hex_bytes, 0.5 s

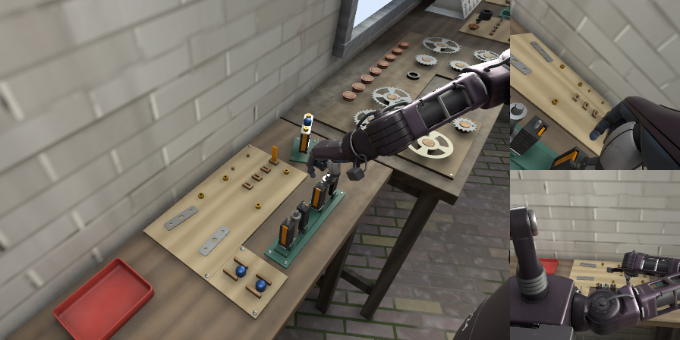R 145 548 532, -2 100 4, -75 -4 66, 13, tips 13 21 105, 13 57 106, 5 37 62, -8 33 55, -18 33 50. Base. Camera 1536, 0 70 71, 100 -1 0

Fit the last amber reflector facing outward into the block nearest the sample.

61CCDD85F853822783D53800800800800800800800800800800800800800800800800800800
